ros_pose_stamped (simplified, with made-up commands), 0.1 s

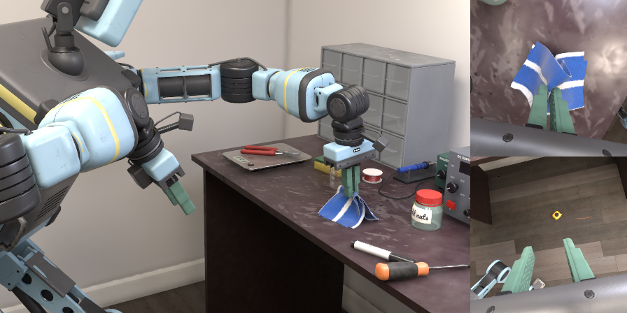R 417 -86 899, 34 37 -87, 74 -68 0, 41. L 686 278 814, 8 9 -99, -69 -71 -12, 6. Camera 799 -1034 1327, -27 91 -32, 96 28 0
right_pose: {position: {x: 0.4171, y: -0.0862, z: 0.8993}, orientation: {x: -0.885, y: -0.388, z: -0.237, w: 0.104}}
right_gripper: {position: 0.0412}
left_pose: {position: {x: 0.6864, y: 0.2777, z: 0.8140}, orientation: {x: -0.925, y: 0.376, z: -0.022, w: 0.056}}
left_gripper: {position: 0.0062}

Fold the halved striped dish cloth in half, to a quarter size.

right_pose: {position: {x: 0.4171, y: -0.0863, z: 0.8992}, orientation: {x: -0.885, y: -0.388, z: -0.236, w: 0.104}}
left_pose: {position: {x: 0.6968, y: 0.2876, z: 0.8313}, orientation: {x: -0.917, y: 0.374, z: -0.050, w: 0.126}}
left_gripper: {position: 0.0074}
